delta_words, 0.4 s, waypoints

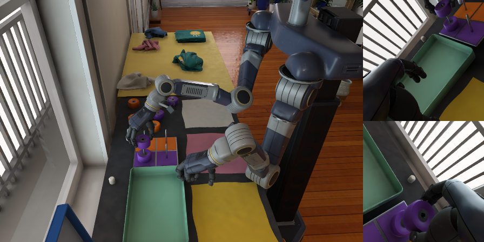R -151 728 849, 0 100 0, -85 0 -52, 50, tips 15 14 124, 24 79 125, 6 78 125, -10 42 56, -22 42 51. L 50 695 623, 0 100 0, 96 0 -29, 75, tips 14 -2 124, 24 -91 126, 6 -92 125, -10 -40 66, -21 -39 60. Base. Camera 848, 0 60 80, 100 0 0

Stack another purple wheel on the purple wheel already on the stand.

R down 17 close 14t501518497i499491499m500491498r500499500l500500500 L right 0 close 1t500500500i500500500m500500500r500500500l500499500 B500500500
